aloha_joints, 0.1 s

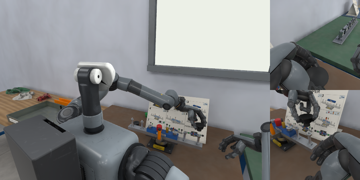R joints 6 66 21 100 114 -91 -1, 474 -377 162, -30 53 -79, 87 50 1, 33, tips 16 22 123, 26 71 125, 6 71 124, -13 40 66. L joints 114 31 -100 91 105 -19 66, 565 -235 205, -28 -53 -80, -87 50 -3, 36, tips 17 -20 123, 26 -74 125, 6 -71 124, -14 -43 56. Torso joints 590. Base. Camera -212 -370 648, 76 56 -31, 59 -81 -1
[1.985, 0.545, -1.741, 1.581, 1.831, -0.327, 1.145, 0.37, 0.017, -0.020, 0.123, 0.026, -0.074, 0.125, 0.006, -0.071, 0.124, -0.014, -0.043, 0.056, 0.106, 1.154, 0.362, 1.753, 1.983, -1.589, -0.017, 0.34, 0.016, 0.022, 0.123, 0.026, 0.071, 0.125, 0.006, 0.071, 0.124, -0.013, 0.040, 0.066, 0.590, 0.000, 0.000, 0.000]

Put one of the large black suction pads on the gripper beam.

[1.981, 0.519, -1.772, 1.568, 1.797, -0.288, 1.174, 0.22, 0.021, -0.053, 0.113, 0.024, -0.055, 0.120, 0.006, -0.057, 0.119, -0.013, -0.042, 0.057, 0.105, 1.153, 0.363, 1.755, 1.984, -1.589, -0.016, 0.34, 0.017, 0.022, 0.123, 0.026, 0.071, 0.125, 0.006, 0.071, 0.124, -0.013, 0.041, 0.066, 0.590, 0.000, 0.000, 0.000]
